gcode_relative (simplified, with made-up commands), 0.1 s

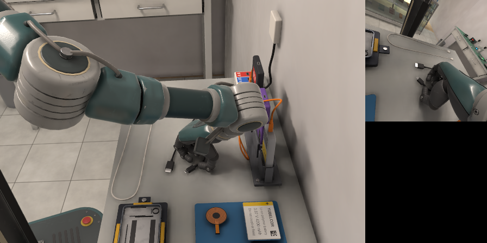R 440 -339 -4, 0 0 -100, -52 85 0, 7, tips 17 31 106, 18 63 108, 6 43 74, -10 40 66, -21 39 60. Base. Camera 253 -897 597, 22 75 -63, 94 -33 -6

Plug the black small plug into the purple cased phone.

G91 G1 X0.0 Y0.0 Z0.0 A0.0 B0.0 C0.0 S7.2
